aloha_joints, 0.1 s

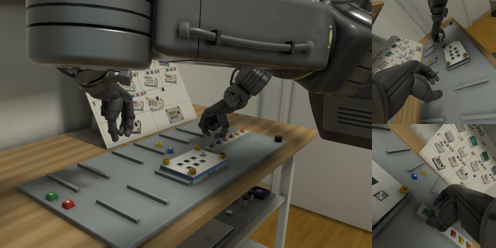R joints 91 36 -114 130 37 -79 106, 433 -80 47, 0 0 -100, 100 1 0, 5, tips 15 27 91, 15 52 91, 5 36 63, -9 34 56, -18 33 50. L joints 115 72 -122 114 118 -50 -43, 446 242 139, 0 0 -100, -33 95 0, 21, tips 13 -23 104, 20 -56 106, 5 -57 105, -9 -34 55, -18 -33 50. Torso joints 669. Base. Camera -41 673 361, 58 -76 -30, -79 -61 3
[2.012, 1.262, -2.127, 1.986, 2.065, -0.873, -0.747, 0.26, 0.013, -0.023, 0.104, 0.020, -0.056, 0.106, 0.005, -0.057, 0.105, -0.009, -0.034, 0.055, -0.018, -0.033, 0.050, 1.595, 0.626, -1.994, 2.266, 0.651, -1.375, 1.849, 0.06, 0.015, 0.027, 0.091, 0.015, 0.052, 0.091, 0.005, 0.036, 0.063, -0.009, 0.034, 0.056, -0.018, 0.033, 0.050, 0.669, 0.000, 0.000, 0.000]

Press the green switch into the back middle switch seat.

[2.012, 1.261, -2.127, 1.987, 2.064, -0.872, -0.746, 0.27, 0.013, -0.022, 0.104, 0.020, -0.056, 0.106, 0.005, -0.057, 0.105, -0.009, -0.034, 0.055, -0.017, -0.033, 0.049, 1.595, 0.626, -1.994, 2.266, 0.651, -1.375, 1.849, 0.06, 0.015, 0.027, 0.091, 0.014, 0.052, 0.091, 0.005, 0.036, 0.063, -0.009, 0.034, 0.056, -0.018, 0.033, 0.051, 0.669, 0.000, 0.000, 0.000]
